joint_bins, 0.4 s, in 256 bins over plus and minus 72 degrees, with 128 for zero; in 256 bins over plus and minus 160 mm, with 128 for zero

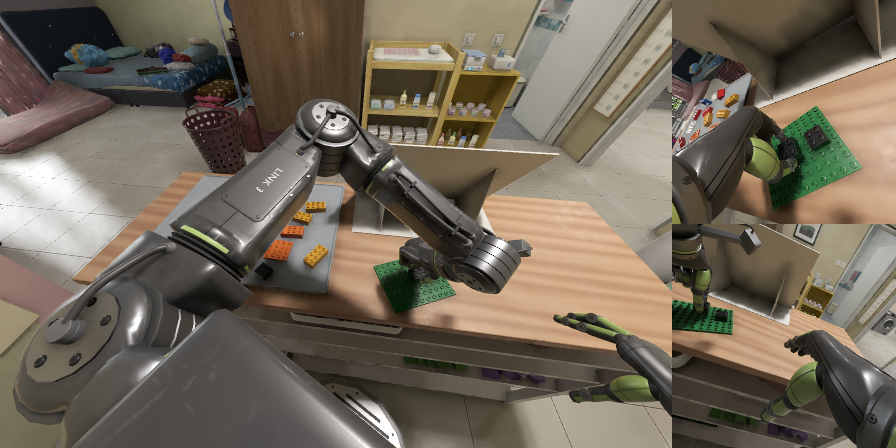R joints -13 57 12 132 -110 53 -166, 392 -243 71, 15 39 -91, 91 31 28, 96, tips 15 -12 123, 21 106 124, 4 106 125, -13 107 122, -28 104 102. L joints 100 7 -111 105 74 -100 147, 427 34 47, 0 1 -100, -65 -76 0, 15, tips 15 -25 124, 15 -65 125, 7 -45 63, -10 -43 56, -22 -42 51. Torso joints 341. Base. Head 33 47. Camera 88 41 509, 57 38 -73, 55 -84 0

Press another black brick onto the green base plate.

128 128 128 128 128 128 128 255 128 128 128 128 128 128 128 128 128 128 128 128 128 128 128 127 127 127 127 127 129 129 0 128 128 128 128 128 128 128 128 128 128 128 128 128 128 128 128 128 128 128 128 128
